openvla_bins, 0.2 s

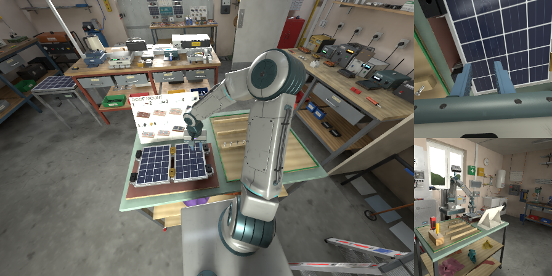R -57 54 757, 0 66 75, -100 -1 1, 33. Base. Camera 737, 0 -65 -76

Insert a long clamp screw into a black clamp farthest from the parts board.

169 113 141 128 132 133 77 128 128 128
